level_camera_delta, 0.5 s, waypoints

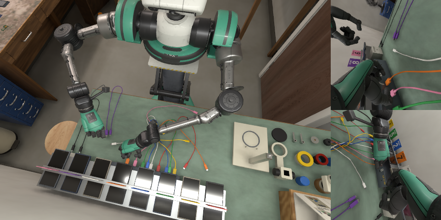R -312 753 237, -20 97 -15, 56 -1 -83, 12, tips 17 28 106, 17 66 108, 6 43 74, -10 41 66, -21 39 60. L -178 847 140, -12 86 -49, 98 3 -19, 22, tips 14 -19 107, 17 -68 107, 6 -44 75, -10 -40 66, -21 -39 60. Base. Camera 909, 0 91 42, 100 0 0

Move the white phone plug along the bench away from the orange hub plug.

R519608473505554481501t500500500i500501500m500500500r500500499l500500500 L624368542511470498493t503493499i500500500m500500499r500500499l500499499 B500500500
